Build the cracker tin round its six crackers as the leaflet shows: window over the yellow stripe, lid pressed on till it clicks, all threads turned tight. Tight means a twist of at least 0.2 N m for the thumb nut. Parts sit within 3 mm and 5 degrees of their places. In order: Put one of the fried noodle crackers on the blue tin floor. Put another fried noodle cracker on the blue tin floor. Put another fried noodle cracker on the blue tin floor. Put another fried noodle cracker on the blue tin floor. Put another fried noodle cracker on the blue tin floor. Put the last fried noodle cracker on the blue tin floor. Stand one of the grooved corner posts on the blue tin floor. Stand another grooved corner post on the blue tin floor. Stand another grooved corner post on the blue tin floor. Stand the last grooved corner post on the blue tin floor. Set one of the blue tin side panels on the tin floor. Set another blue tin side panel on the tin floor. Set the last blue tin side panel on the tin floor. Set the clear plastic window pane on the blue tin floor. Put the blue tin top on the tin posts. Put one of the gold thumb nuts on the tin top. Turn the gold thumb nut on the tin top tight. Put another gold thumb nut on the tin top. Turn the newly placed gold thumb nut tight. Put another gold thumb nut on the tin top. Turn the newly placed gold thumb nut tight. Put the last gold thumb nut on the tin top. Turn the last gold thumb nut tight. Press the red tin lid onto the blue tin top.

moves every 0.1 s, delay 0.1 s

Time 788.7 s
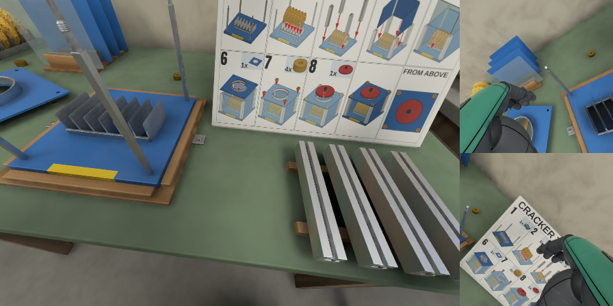C550 R527480308500600500493500600096t515488623i521606624m504606625r487607622l472604602e594483262 L421497304499600499508500400096t515512623i521394624m504394625r487393622l472396602e380503231 E495522

hold
Lt500501499i500498499
Lt500508497i500491496m500495498r500498499
Lt499515492i500484491m500490494r500492495l499495497
Lt501520487i500479485m500481487r500483489l499489492
Lt499517487i500483488m500481486r500481487l498482484
Lt500509492i500490490m500487490r500488491l499487487
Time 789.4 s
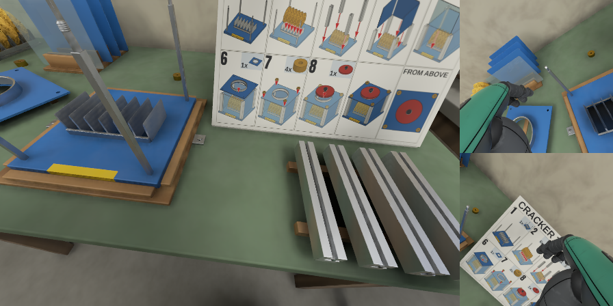C550 R527480308500600500493500600096t515488623i521606624m504606625r487607622l472604602e594483262 L421497304499600500508500400096t516531612i521375613m504376614r487378612l471385594e380503231 E495522

Lt500505495i500495494m500494494r500493494
Lt500502497r500496496l499495495
Lt500501498m500499499l500498497
R500497499 L500497499r500498498l500499499
R500493498e498498504 L500493498e501497502
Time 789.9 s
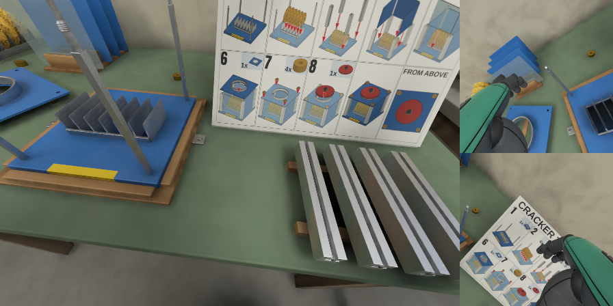C550 R527479308500600500493500600096t515488623i521606624m504606625r487607622l472604602e593482262 L421497304499600499508500400096t515536606i521370607m504370608r487370605l470376584e380503231 E495522

R500486497501500500500e497495505 L500486497501500500500e501493503
R500480496e497489503 L500481497l500499500e501487501
R501477497501500500500e497485501 L500477497e502482500
R501474498e495481500 L500473498l500499499e503478500
R500474499e495480499 L500473499e504477500
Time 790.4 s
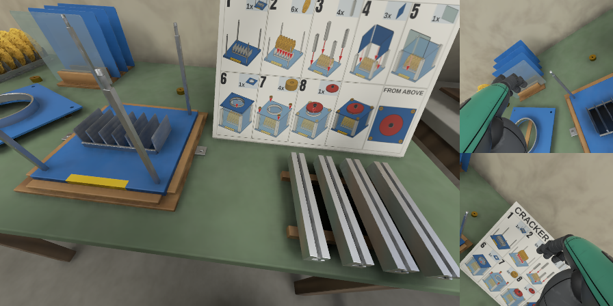C547 R527481311500600501493499600096t515488623i521606624m504606625r487607622l472604602e591487268 L420498308499600501508501400096t515536606i521370607m504370608r487369604l470376585e381507236 E495522

R500476499e496480498 L500477500e503478499
R500476500e497479497 L500477500501500500500e503478497
R500477499e498479496 L500477500e502477496
R500477499e498479496 L500477499e503476496
R500478500e499478495 L500477499e503476496
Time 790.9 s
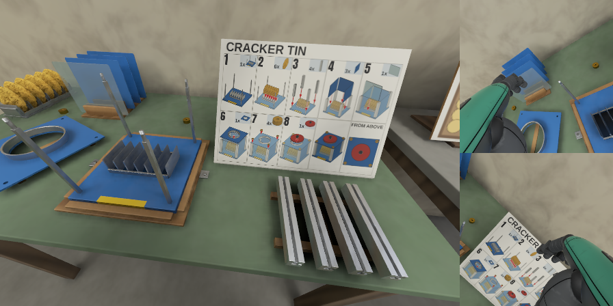C541 R526486319500600501493499600096t515488623i521606624m504606625r487607622l472604602e588495276 L419504316500600501508501400096t515536606i521370607m504370608r487369604l469375583e381514244 E495522

R500477501e499477494 L500476500e503474496
R500478500e499478494 L500478500e503475495
R500479500e499480495 L500480500e503477496
R500479501e498480496 L500479501e503477497
R500477501e498478495 L500477501e504475497
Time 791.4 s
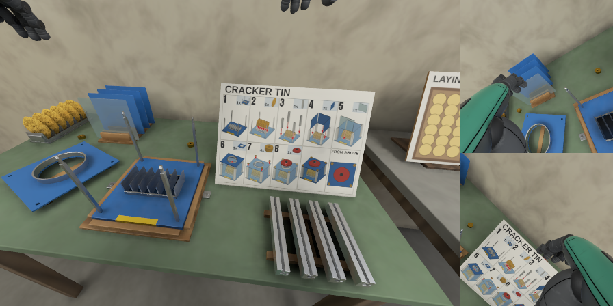C537 R525491327500600501493499600096t515488623i521606624m504606625r487607622l472604602e587499280 L419509323499600501508501400096t515536606i521370607m504370608r487369604l469375583e382517249 E495522

R500477500e498478495 L500477500e504475497
R500477500e498478495 L500477500e504476497
R500476501e497478495 L500476500e504475498
R500477501e496479496 L500478501e504477498
R500479501e497480496 L500479501499500500500e504478499
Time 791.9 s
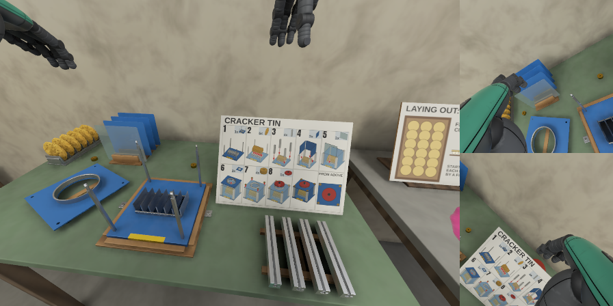C533 R525496336500600501493499600096t515488623i521606624m504606625r487607622l472604602e584505286 L418514331499600501508501400096t515536606i521370607m504370608r487369604l469375583e384523255 E495522

R499479501e497480496 L500479501e505478499
R500478501e496480497 L500478500e505478499
R500476501e495480497 L500477500e505478499
R500478501e495481498 L500478501e505479500
R500480501499500500500e495483498 L500481501e504481500
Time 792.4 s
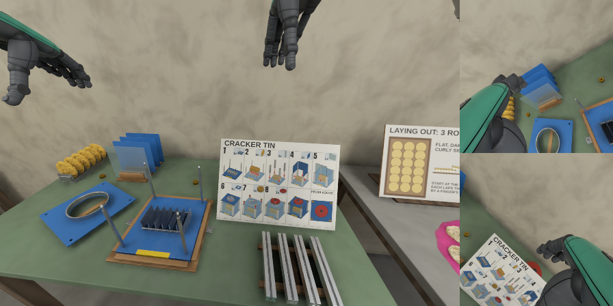C529 R524500343500600501492499600096t515488623i521606624m504606625r487607622l472604602e582510291 L418517338500600500508500400096t515536606i521370607m504370608r487369604l469375583e386527261 E495522

R500484501e496486499 L500484501e504484500
R500489502e497491500 L500489501e504489501
R499493501e496497502 L500493502499500500500e503495502
R500499501e496502503 L500499501e503501504
hold
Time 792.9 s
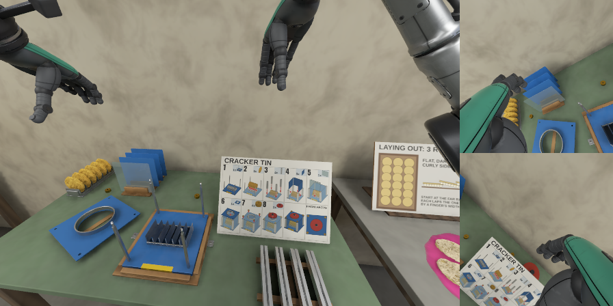C527 R523505347500600500492500600096t515488623i521606624m504606625r487607622l472604602e579516296 L417522343500600499508499400096t515536606i521370607m504370608r487369604l469375583e387531266 E495522

hold
hold
hold
hold
B500502499
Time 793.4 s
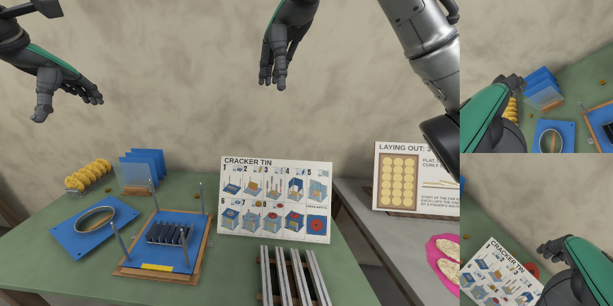C527 R524504347500600500492500600096t515488623i521606624m504606625r487607622l472604602e579516295 L417522342500600499508499400096t515536606i521370607m504370608r487369604l469375583e387531266 E495522

B500507495
B501514491
B502522487
B502528483
B503534478
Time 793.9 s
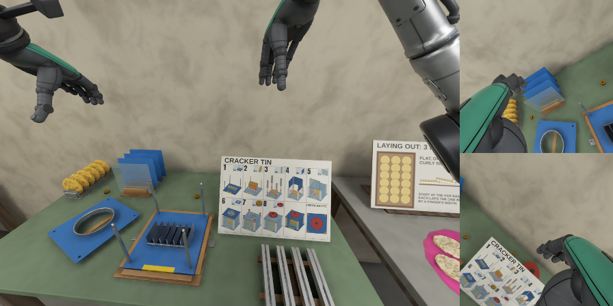C527 R524504347500600500493500600096t515488623i521606624m504606625r487607622l472604602e579516295 L417521342499600499508499400096t515536606i521370607m504370608r487369604l469375583e387531266 E495522

B503539475
B504546471
B504550468
B506555465
R497499500 B506559463
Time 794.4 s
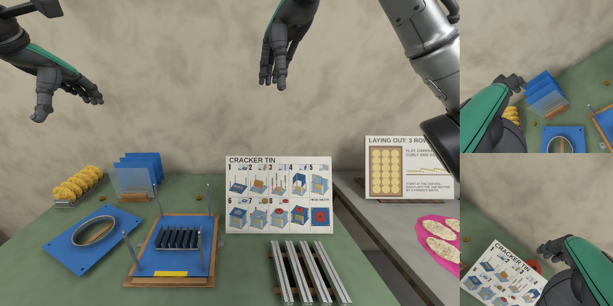C527 R524504347500600500492500600096t515488623i521606624m504606625r487607622l472604602e579516295 L417521342499600499508499400096t515536606i521370607m504370608r487369604l469375583e387531266 E495522

B506563460
B506565459
B507567458
B507568457
B507569456
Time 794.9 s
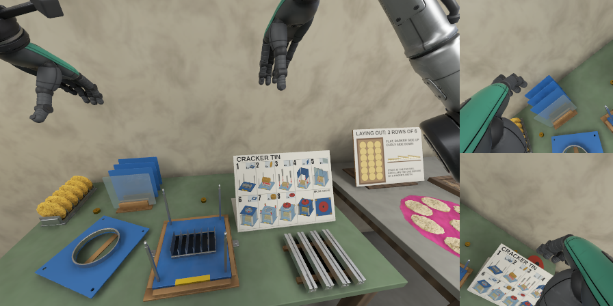C527 R524504347500600500492500600096t515488623i521606624m504606625r487607622l472604602e579515295 L417521342499600499508499400096t515536606i521370607m504370608r487369604l469375583e387531266 E495522

B507569456
B507569457
B507567458
B507565459
B506562460
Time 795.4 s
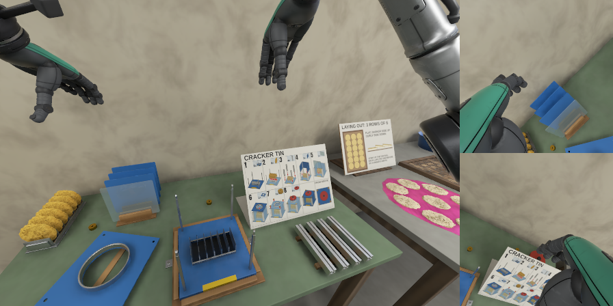C527 R524504347500600500492500600096t515488623i521606624m504606625r487607622l472604602e577515294 L417521342500600499508499400096t515536606i521370607m504370608r487369604l469375583e385531268 E495522

B505559462
B505555465
B505551468
B504546471
B503540475
